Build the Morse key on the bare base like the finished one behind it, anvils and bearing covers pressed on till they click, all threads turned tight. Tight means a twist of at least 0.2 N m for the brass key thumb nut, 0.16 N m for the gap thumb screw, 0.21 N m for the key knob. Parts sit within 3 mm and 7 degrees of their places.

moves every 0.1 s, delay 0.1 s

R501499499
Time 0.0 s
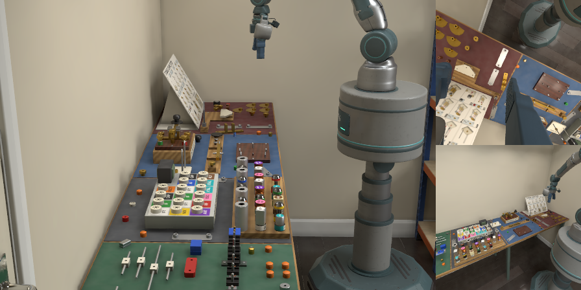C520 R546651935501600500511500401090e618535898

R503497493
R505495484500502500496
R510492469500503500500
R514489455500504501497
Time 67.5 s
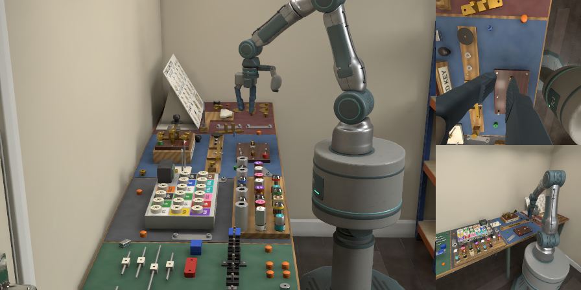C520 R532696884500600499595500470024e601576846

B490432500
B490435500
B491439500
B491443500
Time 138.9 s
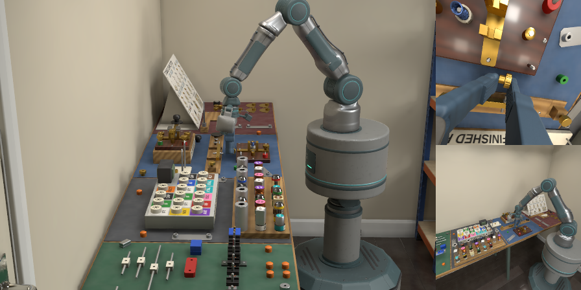C520 R511723845498599486491485402019e575590877

R516471545494499500500
R520487556493498500500
R521498561493498500500
R522499562493498500500
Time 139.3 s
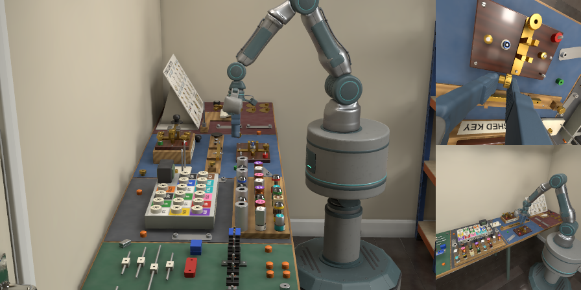C520 R518716863498597476493476403019e583584888

R522500562493498500500
R521503559494498500500
R517516547496499500500
R512528533497499500500
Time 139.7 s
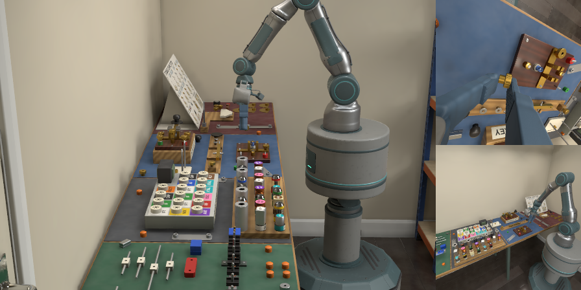C520 R527716888497594466495466406019e588581901

R507529517
R503521506
R502510501
hold
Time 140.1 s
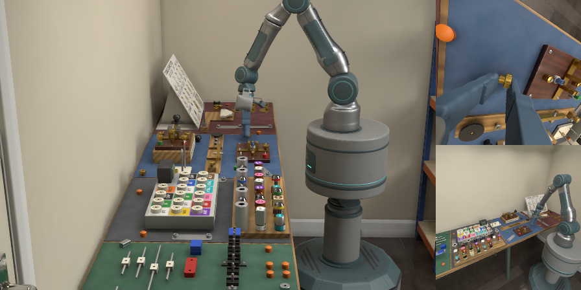C520 R529727894498593464496464407019e580586907

R501499500
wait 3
R501499499
R501499498
hold
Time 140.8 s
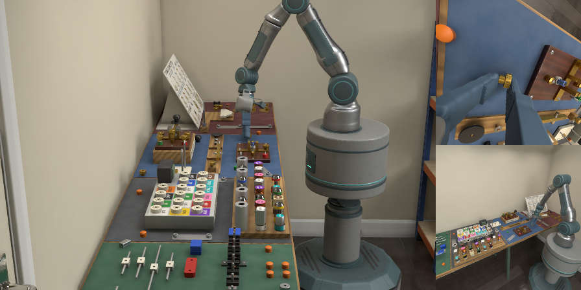C520 R529728894498593464496464407019e580586907

hold
hold
R501500500
R501502500
R501504500
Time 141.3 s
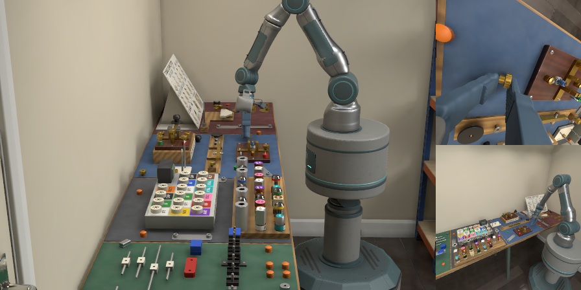C520 R529728894498593464496464407019e580586907

R500504500
R500503499
R501501499
R501500499
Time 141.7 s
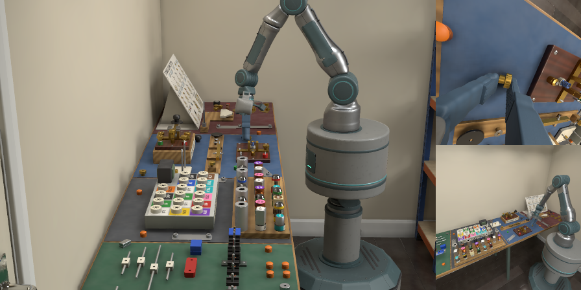C520 R529730894498593464496464407019e578587908

R501500500
hold
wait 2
R501499500500500500510
R501499500500500500504
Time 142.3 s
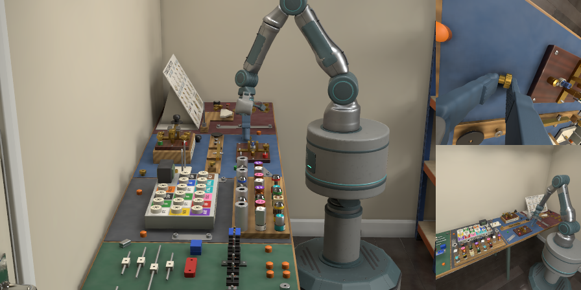C520 R529730894498593464496464407019e577587908

hold
hold
R501499500500500500505
R501497499
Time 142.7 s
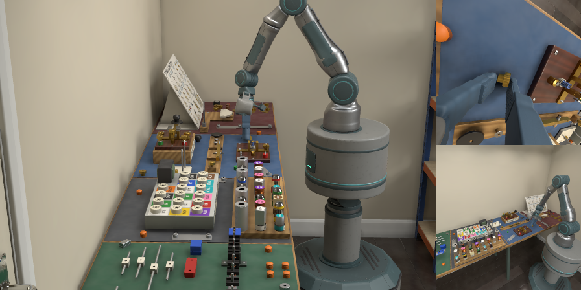C520 R529730894498593464496464407023e577587908

R501495498500500500510
R501494499
R501489500500500500504
R501480500
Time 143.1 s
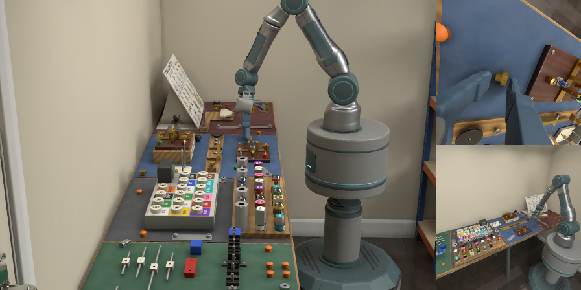C520 R529729893498593464496464407033e579586907

R501481500
R501489499
hold
hold
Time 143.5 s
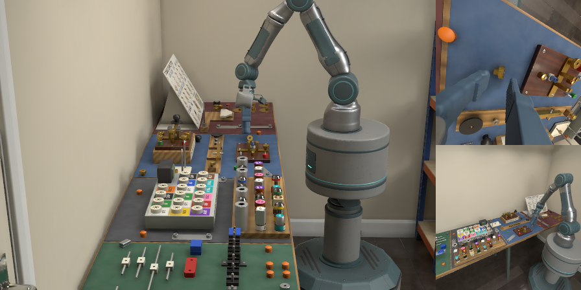C520 R529723893498593464496464407036e584583906

R501499500
R501498500500503501500
R500497500501509502500
R499496499503519504500
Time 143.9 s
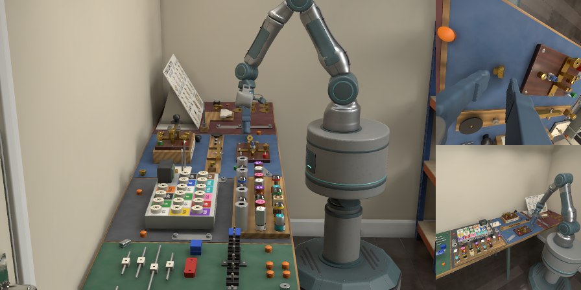C520 R529722893497593464493464407036e585583906

R498494499505530505500
R499492500506534505497
R499492501505531505497
R499494501505527504500
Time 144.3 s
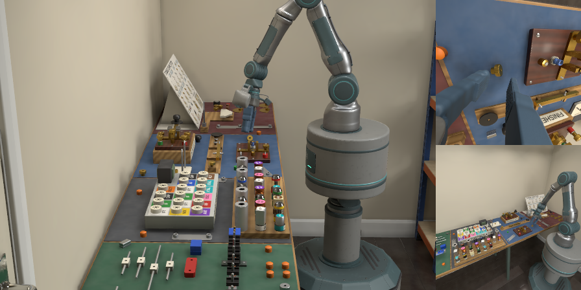C520 R528720893478595477457469415036e595578901

R500495501505525502500
R500495501505520501500
R501496501504515501500
R501497501503513501500
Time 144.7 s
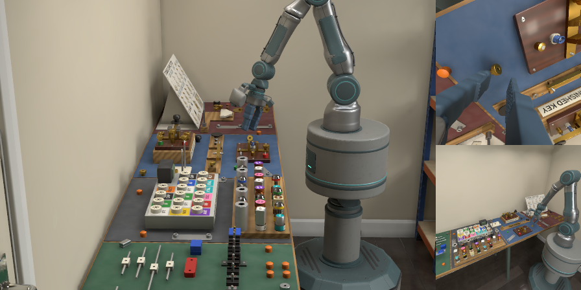C520 R528718894470595492433473431033e599577898

R501497501502513501500
R501497501502513501500
R501497501503513500500
R501496501503513500500
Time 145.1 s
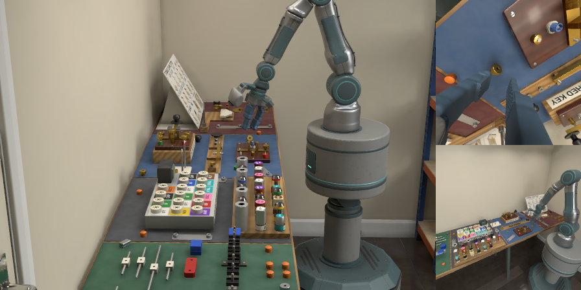C520 R528718894469595501422475443033e601576896

R501495502504516500500
R501495502505521500500
R500494502505524500500
R501495501505525500500
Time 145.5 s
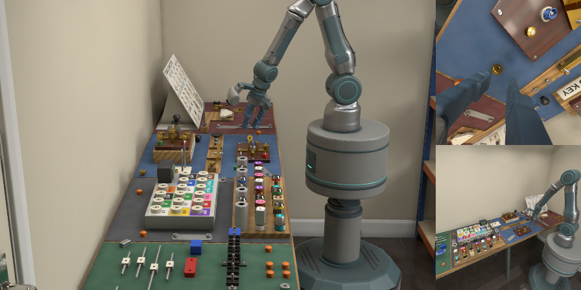C520 R528716895471595515410478463033e600576893

R503502501506526499500
R503510501506525498500
R501514501503517499500
R501514501
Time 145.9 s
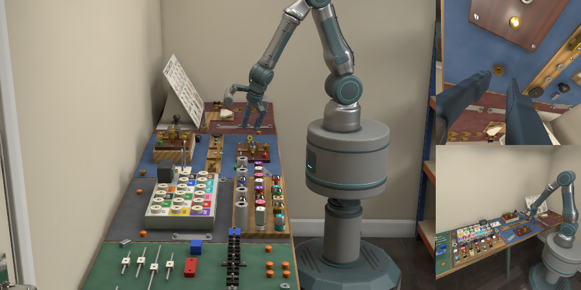C520 R529719895481593531402482495033e592580888

R502508501500501500500
hold
hold
hold
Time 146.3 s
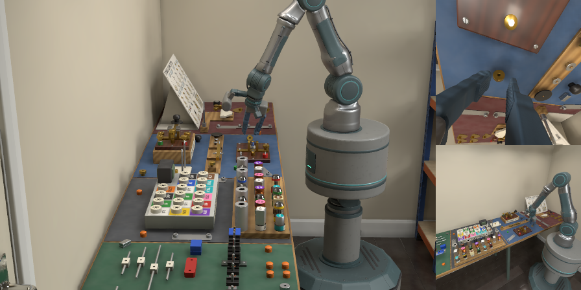C520 R529722895482593531402482498033e590581887

hold
R502507501
R502515502
R502519502
R501516501500500500496
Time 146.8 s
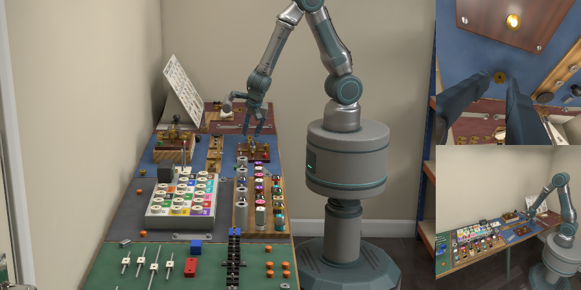C520 R529725895482593531402482498033e587582887

R502511501
R503505501
hold
hold
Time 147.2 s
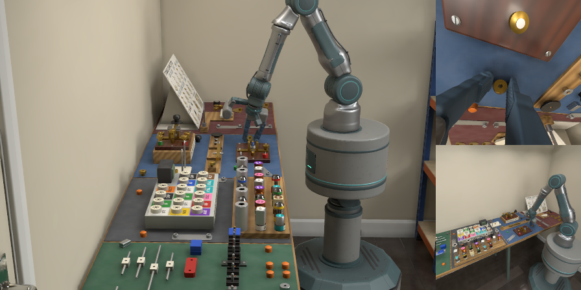C520 R530730896482593531402482498028e583584886

R501499501500500500489
hold
hold
R501499500
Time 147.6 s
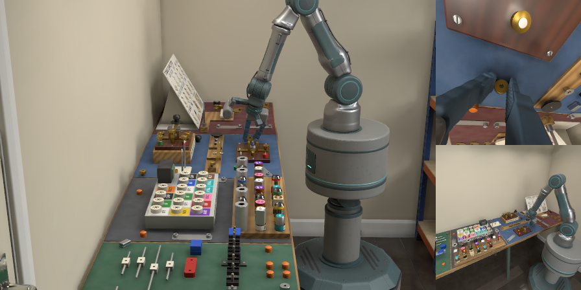C520 R530730896482593531402482498024e583584886

R501499500500500500492
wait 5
R501499501
hold
hold
hold
R501492500497500500500
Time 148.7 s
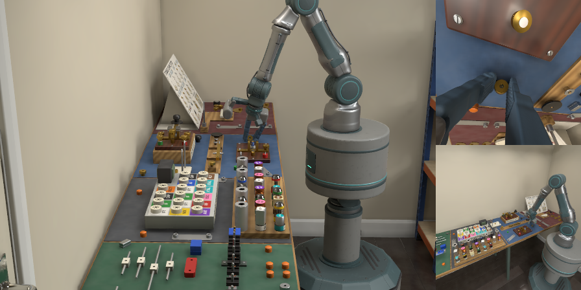C520 R530730896483593531402482498024e583584886

R501486500494501500500
R502489500489501498500
R502496499486501497500
R500499499484501498500
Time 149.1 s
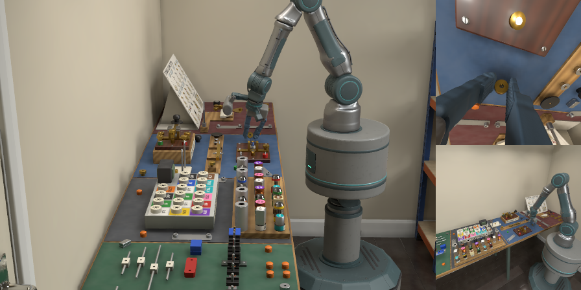C520 R530727896484597521401484501024e588581891

R500499499483501498500
R501499499483501498500
R501499499483500498500
R500499498482500498500
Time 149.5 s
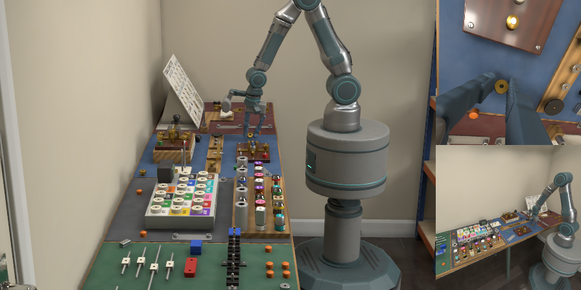C520 R530727896487599498401488507024e588581898

R500499498482500498500
R500498498482500498500
R500497498482499498500
R500497497477499498500
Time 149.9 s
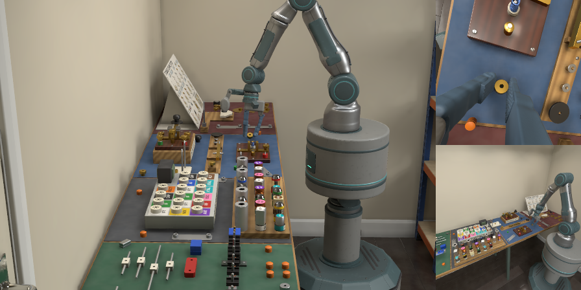C520 R530727895490597476401492509024e585582904

R500497497469499497500
R500496499468499498500
R500496500475499499500
R501497499486499500500
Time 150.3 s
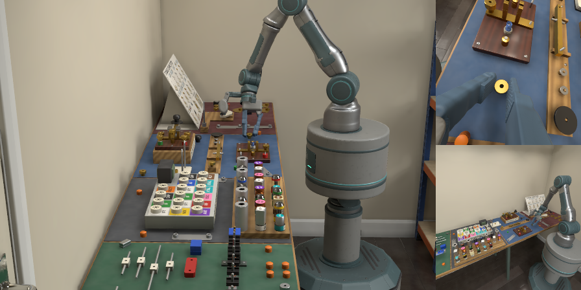C520 R530726895493577437401500510024e574592920

R501498498494499500500
hold
hold
R501499500
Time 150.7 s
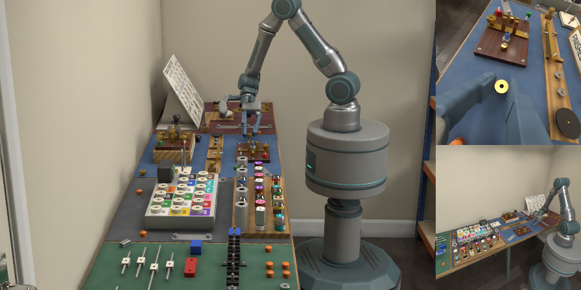C520 R530725894494571430400500509024e572593922

R501500500
R501503500
R501505499
R501504499
R501503499
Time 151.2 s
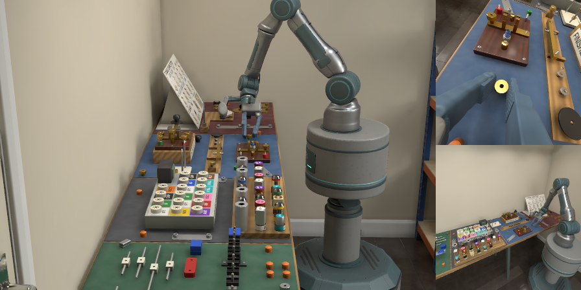C520 R530727894494571430400500509024e571594923

R501503500
R501503500
R501502499
R501501499
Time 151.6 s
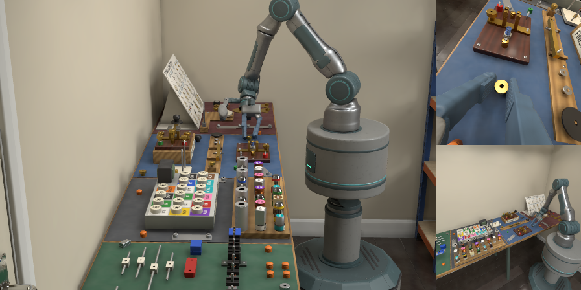C520 R530729894494571430400500509024e570596924

R501499499
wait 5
R501499499500500500510
R501499499500500500503
R501499499500500500509
R500499499
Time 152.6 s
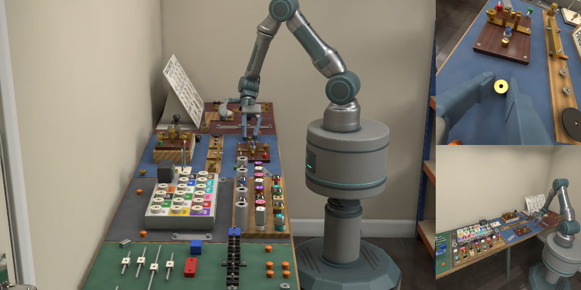C520 R530729894494571430400501509031e570596923

R498499500500500500507
R498498500
hold
R500498499
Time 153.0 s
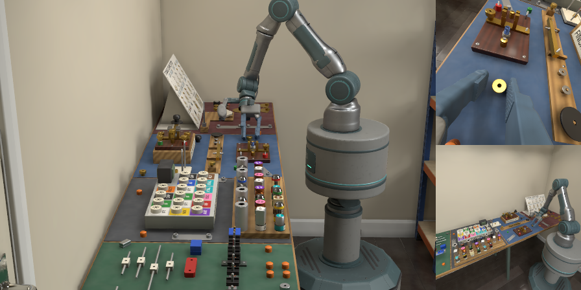C520 R529729894494571430400501509038e570596923

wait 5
R501499499
hold
hold
R502491499
R502484499502500500500
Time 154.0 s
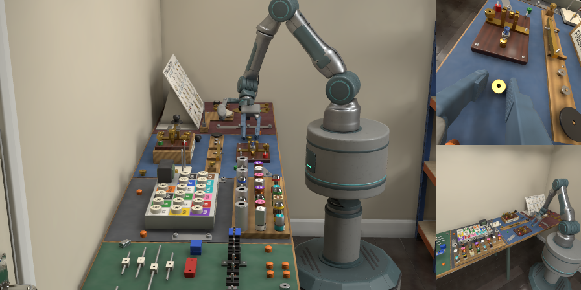C520 R529729894494571430400501509038e569596923

R502482500511499500500
R502486502521499499497
R503491504531498498500
R503494506538498497500
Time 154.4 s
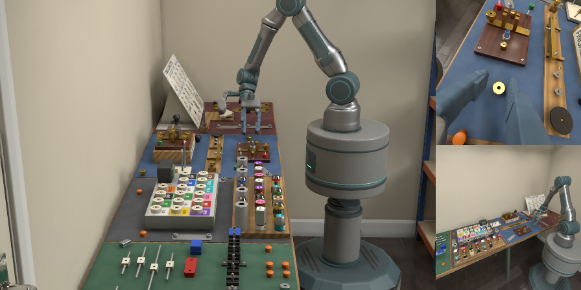C520 R529722895496584446400500508038e581585912

R501495506537498498500
R499495506531498500500
R499496505522498501500
R500496503514499500500
